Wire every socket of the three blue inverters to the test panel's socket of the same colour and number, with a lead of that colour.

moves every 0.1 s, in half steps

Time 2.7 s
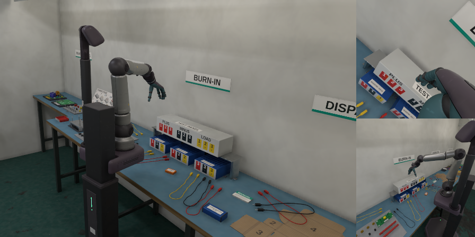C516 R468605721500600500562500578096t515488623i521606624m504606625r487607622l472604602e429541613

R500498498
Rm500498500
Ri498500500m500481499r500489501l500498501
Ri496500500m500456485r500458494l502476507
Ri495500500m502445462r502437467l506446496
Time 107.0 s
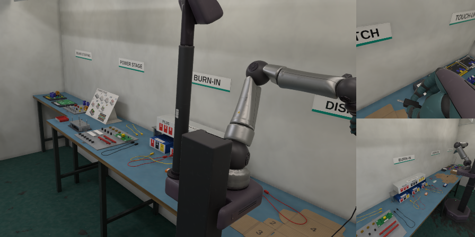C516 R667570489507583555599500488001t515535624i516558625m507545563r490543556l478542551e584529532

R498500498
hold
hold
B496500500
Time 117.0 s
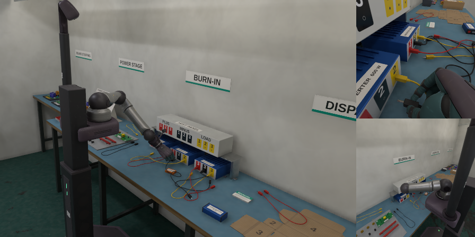C516 R504706699541584535566500424001t515535624i516558625m507545563r490543556l478542551e403610735

hold
hold
hold
R507498509502500498500
R513498518502498498500
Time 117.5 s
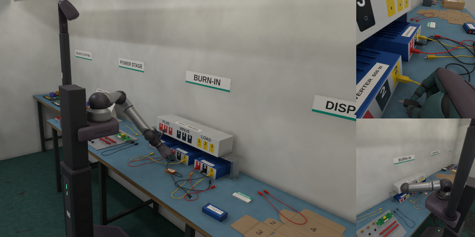C516 R505706700541584535566500424001t515535624i516558625m507545563r490543556l478542551e404610735

R517498523
R515498519502498498500
R512498512
R511498510
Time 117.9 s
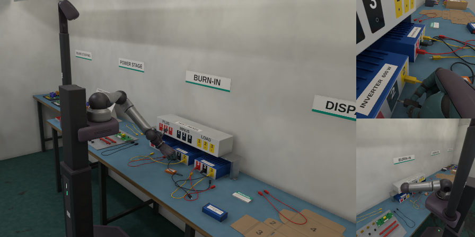C516 R507706704541583537566500425001t515535624i516558625m507545563r490543556l478542551e404610735

R509498508
R509498508
R507500505
R507500505
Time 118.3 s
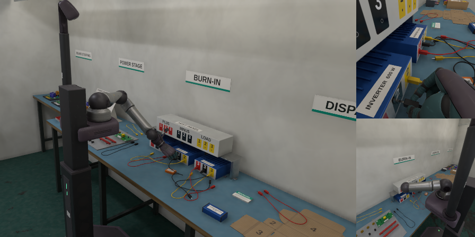C516 R509706705541583537566500425001t515535624i516558625m507545563r490543556l478542551e406609735

R507500507
R509498508
hold
hold
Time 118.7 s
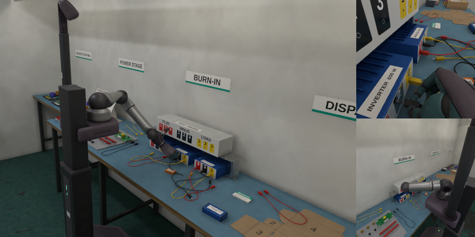C516 R509706705541583536566500425001t513536624i516558625m507545563r490543556l478542551e406609735

hold
hold
hold
R502500502t504520492i503482493
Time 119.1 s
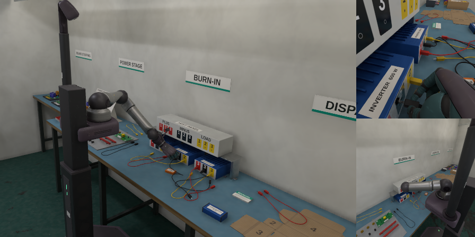C516 R510706706541583537566500425001t514536624i516558625m507545563r490543556l478542551e407609735

R501500504t506530486i506472487r500500501
R503500505500502500500t506532484i506470485
R505500507500504500500t506532484i506469484
R505500509i507468483
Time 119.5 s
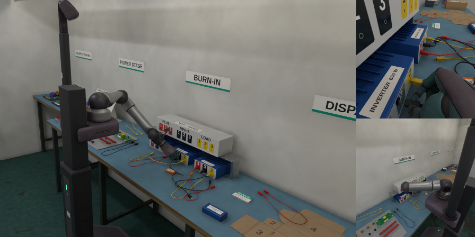C516 R510706706542584536565500424000t513537623i516558625m507545563r490543556l478542551e407609735

R506500511502506500500r500500499
R508498515
R510498516502506498500
R511500518502504498500
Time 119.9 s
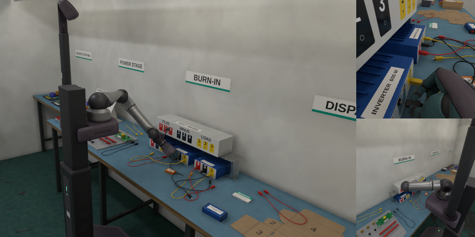C516 R510706707543584534562500422000t511538623i516558625m507545563r490543556l478542551e407607735

R511500520502504498500t510531484
R513500520502504500500
R513500522502504500500
Rt509530486i507467482
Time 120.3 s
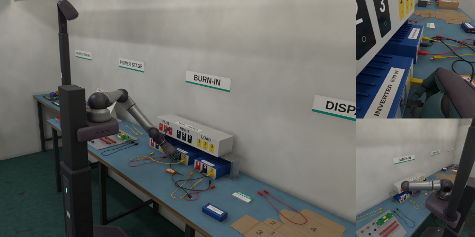C516 R511705707544584532559500419000t509539622i516559625m507545563r490543556l478542551e408607735

R513502520
hold
R511502518502498498500
hold
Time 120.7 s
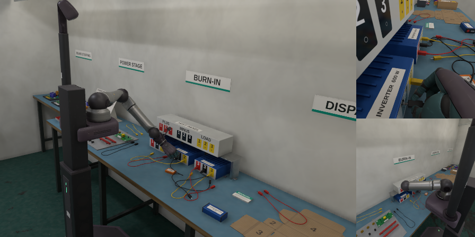C516 R511705708545584532558499419000t507539622i516559625m507545563r490543556l478542551e408606735

hold
R510502516
R506502513t506515495i503482493
R499502506t501500500i500499500
R496502501t501498500i500502500
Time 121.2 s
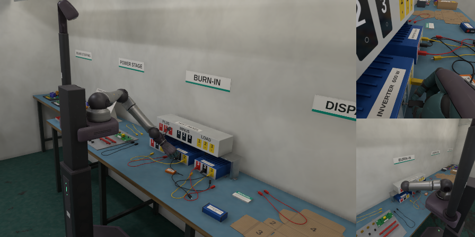C516 R511705708545583532559499419000t506539622i515560626m507545563r490543556l478542551e407607735

Rt501496500i500503499
R490504488502494500500t501496500i500502499
R481506477502488498500t500497500
R475510468503482496500i500501500
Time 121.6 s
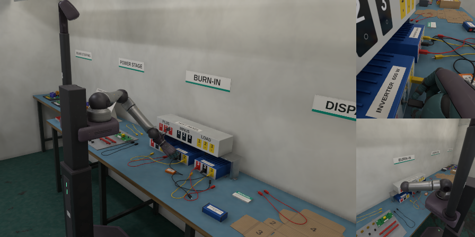C516 R510706707544583534561500421005t507535622i515563625m507545563r490543556l478542551e406608735

R471510465503480496500t502498501m500500502r500499502l500499501
R479508470503482496500t505497501m500498504r500498504l501498503e472546496
R487504480t506497502m500497505r500497505l501498506e480530497
Rt505498501m499500505r500499506e490516498
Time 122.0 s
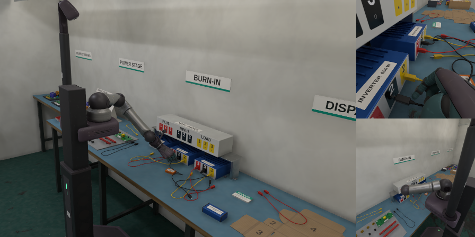C516 R506708703542582539569500428007t511532623i516564625m507543567r490541559l478540554e401615735

R499498496m500500504
Rt502499500m500500503r500501503l500500502
Rm500500502r500500502l500500502
Rt501503500i500496500m500501504r500499503
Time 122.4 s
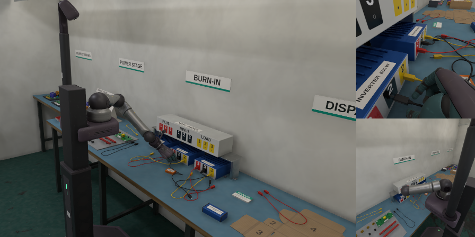C516 R506708703542582540569500428008t514530624i516564625m507543571r490541564l478539559e401616735

R500500498r500499502
Ri500496500l501500501
R500502498t500503500i500496500
Ri500496500
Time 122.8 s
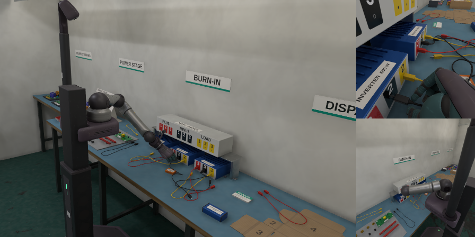C516 R506708703542582540569500428002t515534624i516559625m507544574r490540566l479539560e401616735

Rt500502500i500496500
Rt500503500i500495500
Rt500503501
Ri501495500
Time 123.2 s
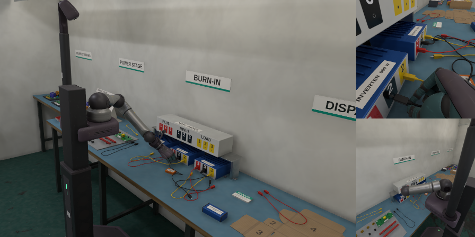C516 R506708703542582540569500428000t515537624i516555626m507544574r490540566l479539560e401616734

Rt501500500i500498499
Rt501508498i502490497m500500499r500500499l500500499
Rt501512496i502486495m500500497r500500497l500500497
Rt501512496
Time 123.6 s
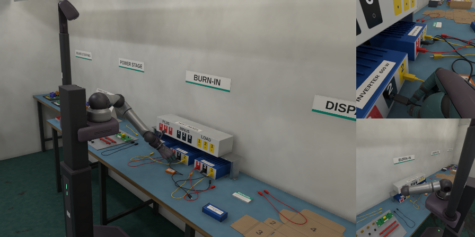C516 R506708703542582540569500428000t515537624i516553626m507544572r490540564l479539558e401616734

Rt501512496m500500497r500500497l501500497
Ri502487495m500500497r500500497l501500498
R504498503t501513496m500500497r500500497l501500498
R507496507i502486495m500500497r500500497l500500498
R510496512t502514495m500500497r500500497l500500498
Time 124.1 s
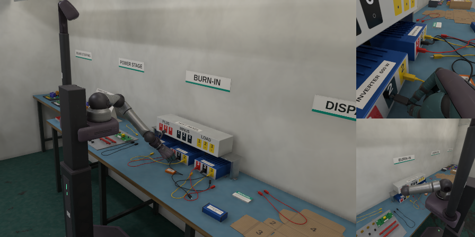C516 R506708703542582540569500428000t514538624i516553626m507544568r490540560l479540555e401616734

R512496516t502516494i503483493m500500497l500500498
R515496521t503518494i504480492m500500497r500501498l500501498
R516496525t503520492i504478490m500500497
R518496529t504521491i505476489r499501498l500501499
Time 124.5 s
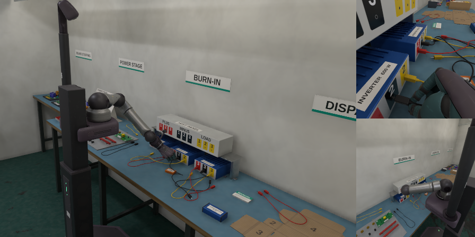C516 R507707703542582538569499427000t513540624i516554626m507544564r491540558l479540552e402614735

R519496531t505522491i505474488m500501498r499501499l500501499
hold
Rt505521491r500502499l500501499
hold
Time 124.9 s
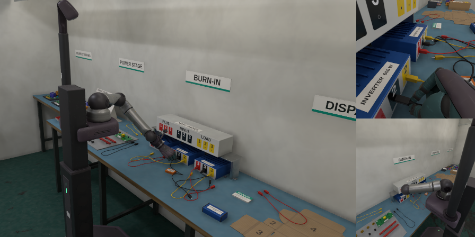C516 R507707704542583538568499427000t512540624i516554626m507545562r490542556l478542551e403614735

hold
R509496520t504518493i504478490m500500501l500500501
R502496514t504505497i502492496m500499505r500499502
R497496508t503491500i500508499m500498510r500498507l501498504
R491496503t502485501i499513499m500500507r500498509l501497507
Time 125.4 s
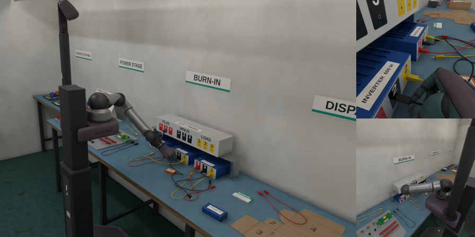C516 R507707705542582539569499427000t515537623i516559626m507543570r490541560l478541554e402614735

R492496499t501484502i499513499m500500503
R495494495t500491501i499511499m499500502r500500504
R490480486t500497500i499505500m499499503l500500502e491490503
R481458479i500500501m500500502e487470506
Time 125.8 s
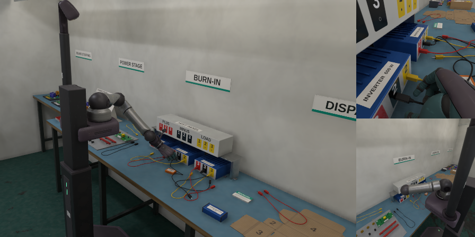C516 R506706704542582540569500428017t515525624i515571625m506543573r490540566l479539559e401614735

R467432468t500501500i500497501m500500502e478450509
R453416462e468432511
R432416481e440430508
R412430508500498500500e410428506
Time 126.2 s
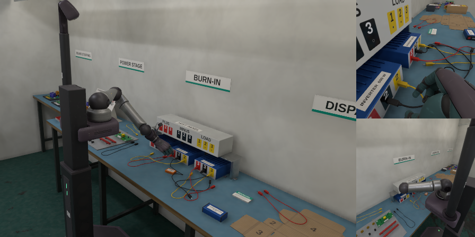C516 R497693700542582540569500428015t515526624i515568626m506543574r490540566l479539559e396604737

R398454542500496500500e383442497
R392474566e368454487
R395490582500496500500
R396498589
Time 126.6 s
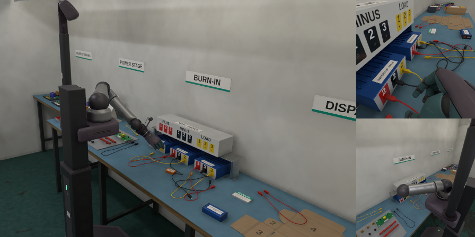C516 R480688711541582541571499429015t515526624i515568626m506543574r490540566l479539559e375596735

R398500589500496500500
R396500591
R396500591502496502500
R396500591502496502500
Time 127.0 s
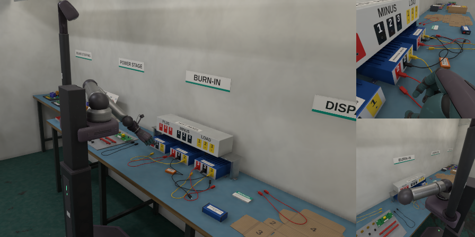C516 R463688726540582542572500431015t515526624i515568626m506543574r490540566l479539559e355592729

R398500589
R398500591500496500500
R398498591500496500500
R398498591500496500500
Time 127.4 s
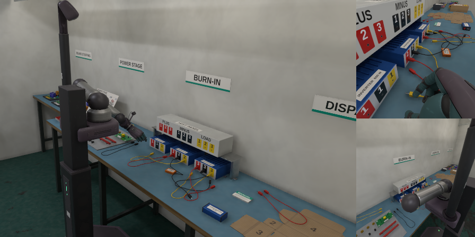C516 R446688742539582542573500432015t515526624i515568626m506543574r490540566l479539559e341590720

R398500591500496500500
R400502591500496500500
R406514590500496500500e471514477
R417526588e485524490
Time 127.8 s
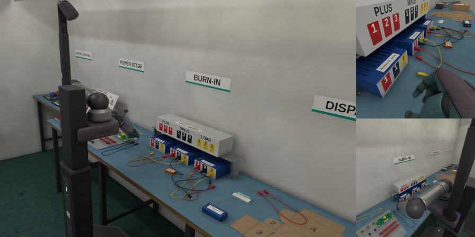C516 R429689757539582543575500433015t515526624i515568626m506543574r490540566l479539559e333591714

R441544576
R464556561500498500500
R485560542
R498552526
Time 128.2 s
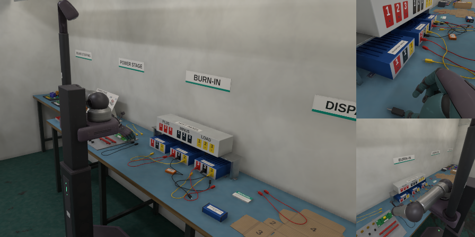C516 R423698768539582543575499434015t515526624i515568626m506543574r490540566l479539559e334599715

R504536513
hold
hold
hold
hold
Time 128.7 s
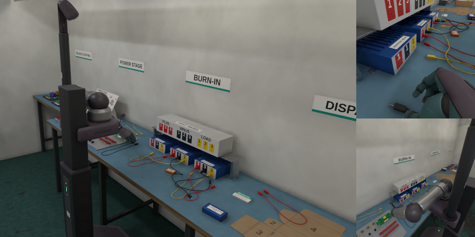C516 R423702769538582543575499434015t515526624i515568626m506543574r490540566l479539559e335603716

R511508510502496502500t500503499i500495499
R520522524t501510498i502488497m500500498r500500498l500500499
R528536529500494502500t501504499i501495499m500500499r500500499l501500500
R524544526t501510497i501490497m500500497r500500498l500500498
